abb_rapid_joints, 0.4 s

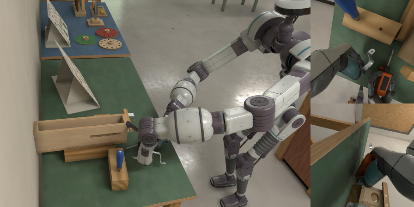R joints 62 17 -64 86 13 -23 -45, 813 180 839, 92 11 -39, -11 99 2, 36, tips 26 30 154, 30 87 155, 6 85 154. L joints 104 35 -103 51 109 -83 70, 823 292 884, -49 -63 -61, -27 -55 79, 1, tips 22 -47 153, 29 -69 155, 6 -69 154. Torso joints 490. Base. Camera 1146 1197 1888, -26 -76 -60, -97 23 13
T_ROB_R: MoveAbsJ [61.8,16.5,-63.6,86.4,13.4,-23.0,-44.5], vmax, fine, tool0;
T_ROB_R: g_MoveTo 35.6;
T_ROB_R: Set_thumb [26.4,30.1,153.5];
T_ROB_R: Set_index [30.1,87.0,154.8];
T_ROB_R: Set_middle [5.5,85.3,153.7];
T_ROB_L: MoveAbsJ [104.5,35.1,-102.9,50.9,109.3,-83.3,70.0], vmax, fine, tool0;
T_ROB_L: g_MoveTo 1.5;
T_ROB_L: Set_thumb [21.7,-47.0,152.8];
T_ROB_L: Set_index [29.4,-69.1,154.7];
T_ROB_L: Set_middle [6.1,-68.7,153.8];
Set_torso [490.2];
Set_base [0.0,0.0,0.0];

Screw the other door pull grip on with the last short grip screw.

T_ROB_R: MoveAbsJ [58.7,13.1,-59.7,85.1,7.7,-25.1,-43.5], vmax, fine, tool0;
T_ROB_R: g_MoveTo 20.3;
T_ROB_R: Set_thumb [26.4,58.1,145.5];
T_ROB_R: Set_index [29.6,69.3,150.3];
T_ROB_R: Set_middle [5.2,78.6,151.3];
T_ROB_L: MoveAbsJ [104.5,35.1,-103.0,51.0,109.3,-83.3,70.0], vmax, fine, tool0;
T_ROB_L: g_MoveTo 0.0;
T_ROB_L: Set_thumb [24.4,-70.0,143.8];
T_ROB_L: Set_index [29.3,-54.0,148.7];
T_ROB_L: Set_middle [6.4,-60.4,149.8];
Set_base [-0.1,0.0,0.0];
